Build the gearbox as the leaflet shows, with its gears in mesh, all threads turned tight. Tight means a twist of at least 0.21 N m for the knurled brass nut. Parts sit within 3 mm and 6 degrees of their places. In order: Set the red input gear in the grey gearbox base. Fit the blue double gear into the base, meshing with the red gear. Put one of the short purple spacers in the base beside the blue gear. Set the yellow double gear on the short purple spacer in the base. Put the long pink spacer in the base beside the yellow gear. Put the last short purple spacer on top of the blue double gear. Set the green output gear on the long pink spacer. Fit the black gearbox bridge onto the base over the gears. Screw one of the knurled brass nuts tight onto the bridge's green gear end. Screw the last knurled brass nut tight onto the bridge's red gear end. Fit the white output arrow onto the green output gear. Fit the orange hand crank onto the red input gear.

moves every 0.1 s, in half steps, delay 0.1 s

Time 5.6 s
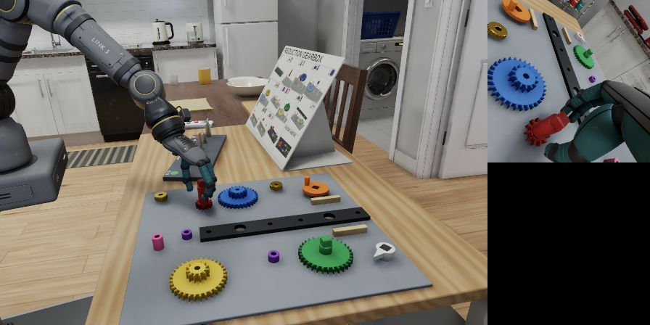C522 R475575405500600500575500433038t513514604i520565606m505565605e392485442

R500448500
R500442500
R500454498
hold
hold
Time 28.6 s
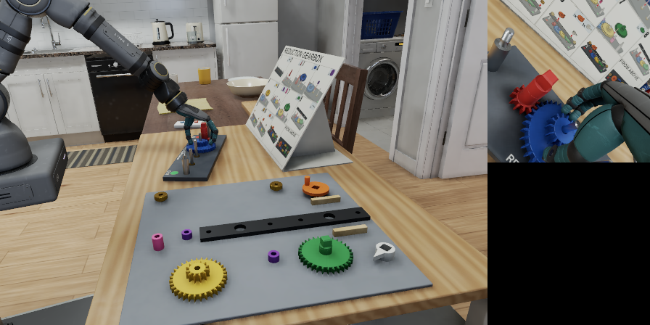C522 R467578487500600500600500499047t513509605i520569605m505568605e384481465

R500488498t500501500
R502464496
R501442476500508500500
R503428443500518500500
R505434409500530500500
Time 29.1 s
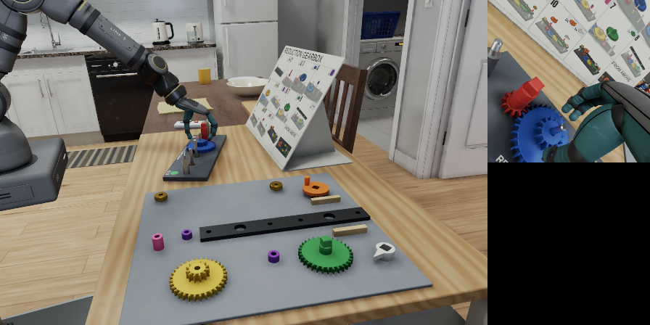C522 R467570484500600500600500495046t513510605i520569605m505569605e381478460

R506448382500538500500
R506468368500544500500
R507482362500548500500
R507492360500548500500
R507498358500548500500
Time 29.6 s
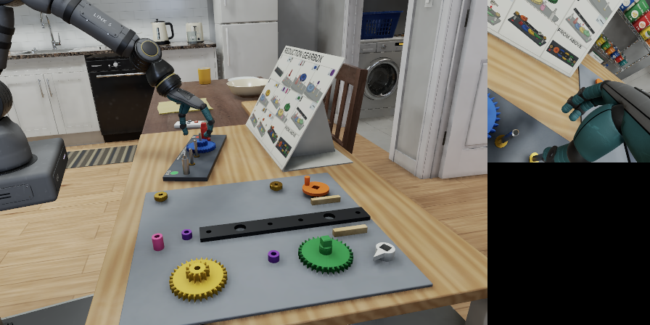C522 R469563457500600500593500464046t513510605i520569605m505569605e377475455

R507504358500546500500
R507508358500548500500
R507512360498548500500e531514476
R507514360498548500500e537518475
R507518360500546500500
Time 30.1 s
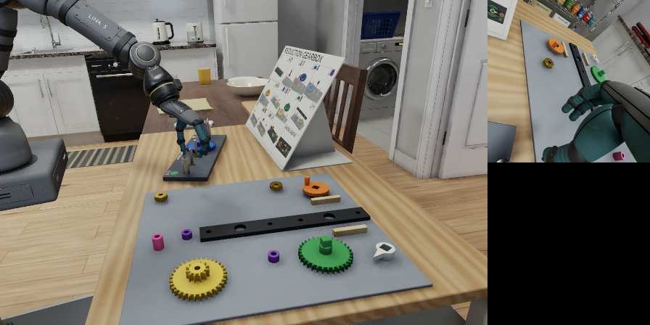C522 R470565427500600500576500434046t513510605i520569605m505569605e382477450

R507520360500546500500
R507524360500546500500
R505526360498546500500
R506528366498546500500
R505530373498544500500
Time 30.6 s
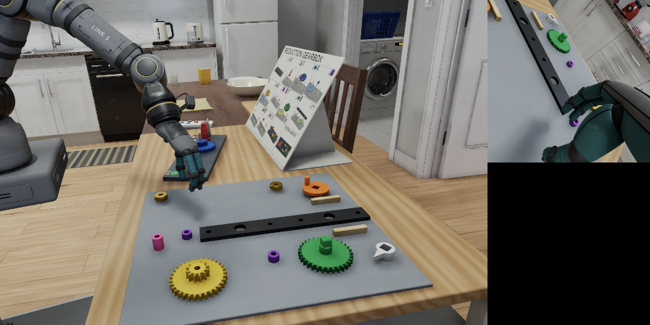C522 R472570398499600500549501413046t513510605i520569605m505569605e393485444

R505530393500536498500
R504528417500528498500
R504522447498518498500
R501514472
R501506490
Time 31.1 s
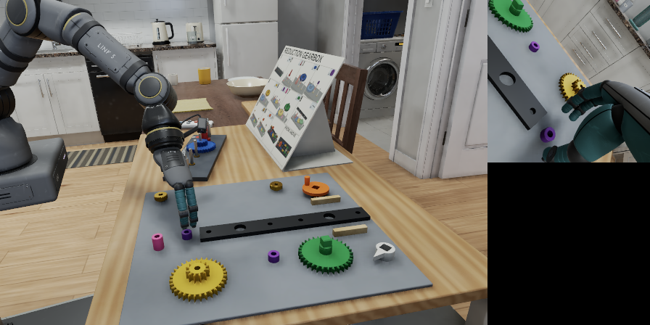C522 R472576381500600500531500405046t513510605i520569605m505569605e400493438

R500500498500500500500
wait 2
R500506500t500503500i500497500m501498500
R500514500t500505500i500495500m501496500
R500522500i500495500m500495500
R500526502t500505500i500495500m500496500
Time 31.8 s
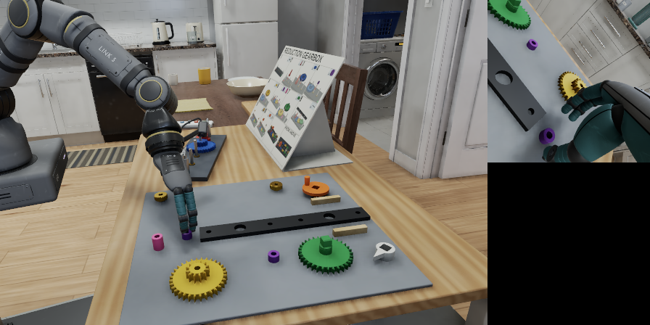C522 R472577381500600500531500405040t513513605i520566605m506566605e401494438

R502528502t500501500i500499500m500499500
R502524500t500507499i499497500m500497500
R500520500t500501500i499500500m500500501
R500514500t500506499i500496500m500497500
R500508500t500499500i500499500m500499500
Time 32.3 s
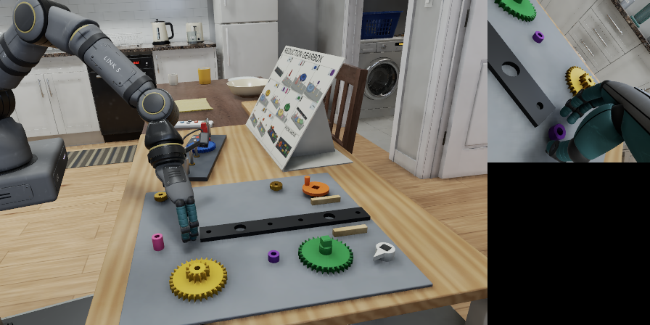C522 R472583381500600500531500405031t513518604i520562605m505563605e403496438

hold
hold
hold
Rt500504500i500496500m500495500
hold
Ri500496500m500495500
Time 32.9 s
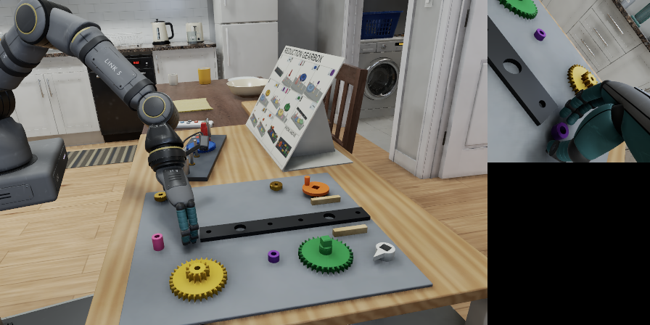C522 R472583381500600500531500405028t513519604i520560605m505559605e403497438

Rt500504500i500496500m500495500
Ri500496500m500495500
Rt500503500i500496500m500495500
Rt500503500i500496500m500495500
Rt500503500i500496500m500495500
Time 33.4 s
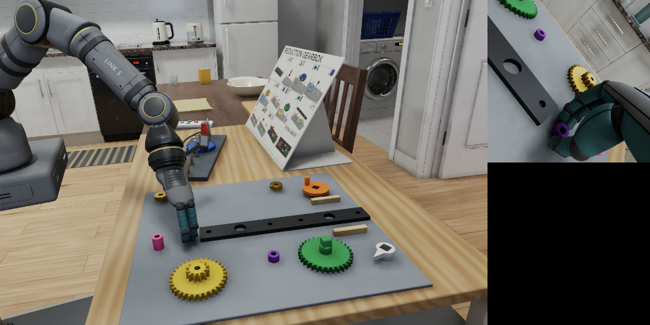C522 R472583381500600500531500405016t513524604i520554605m505552605e403497438

Rt500504500i500496500m500495500
Rt500499500i500496500m500500499
Ri500495500m500501499
Ri500495500
Rt500503500i500500499m500499500
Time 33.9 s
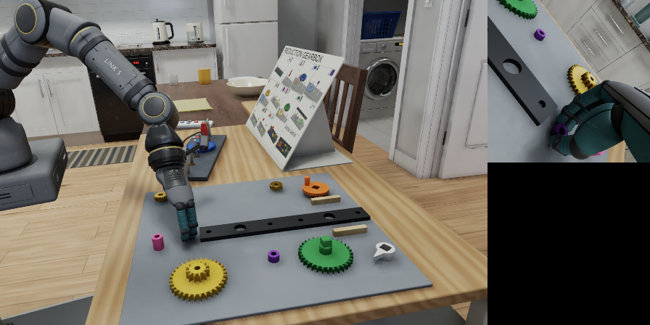C522 R472583381500600500531500405013t513523605i520548606m506551605e403497438

Rt500509498i500499499m500497499
Rt501511498i499499499m500496499
Rt501509498i499497499
R500490504i499495498m499495498
R499470510500498500500t501509497i499494498m499494497
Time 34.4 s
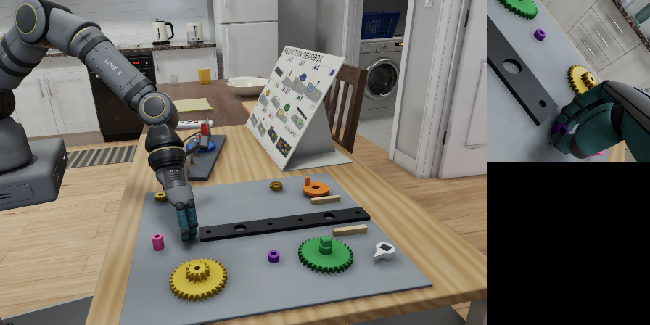C522 R472583381500600500531500405011t513526604i520549605m506550605e403496438

R498452532500490500500t501510497
R496442567500480500500t501511497m500494498
R494444597500472500500
R492452618500468500500
R489460626500464500500t501513496i499494498m500493497
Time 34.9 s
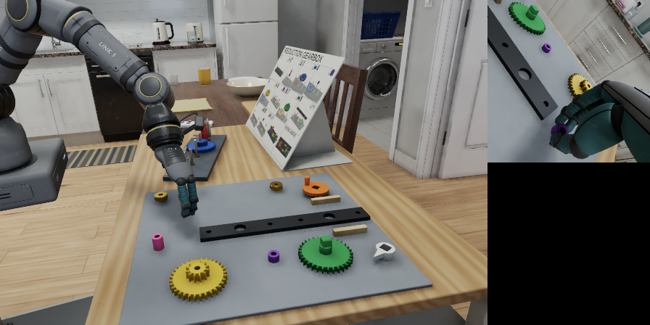C522 R472573392500600500542500409010t513526604i520548605m505550605e395487445

R489468628500464502500t501514495i499493497
R490472630500462502500t501516495i498492497m499492496e447462527
R492476632500462502500
R490478632502462500500
R490482632502462500500t501513496i499494498m500493497
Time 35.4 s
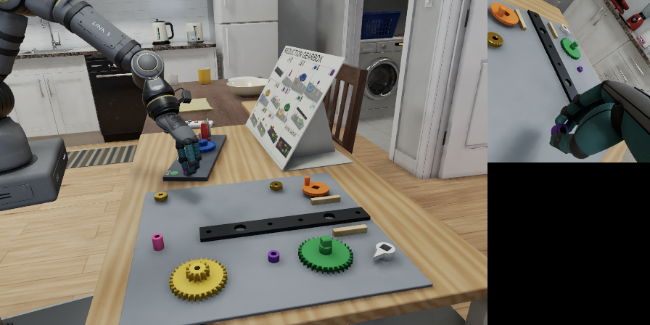C522 R469567420500600499565499424009t513526604i519548605m505549605e383478451

R490484632502462502500t501511497i500495499m500494498
R492486632500462502500
R492488634500462502500i499494498
R492490634500462500500
R490494630500464500500
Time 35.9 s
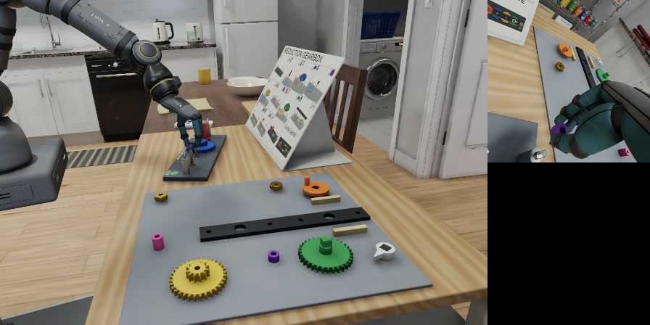C522 R467563448500600500584500445010t513526604i520548605m505549605e377475455

R491498622502466500500
R492502604502470500500
R495508579502476500500
R496508551500484500500
R499506526
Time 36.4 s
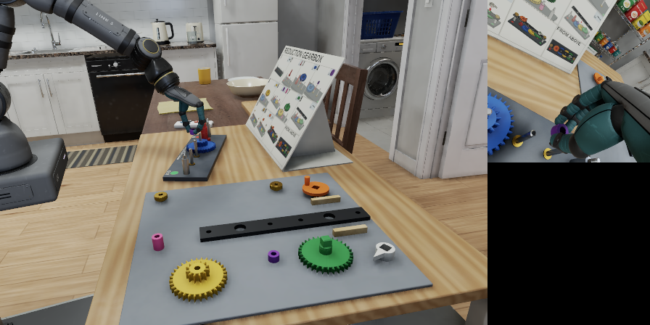C522 R465564471500600500594500465010t513526604i520547605m505549605e376476459

hold
hold
R500500500
hold
R500502500
R502516500
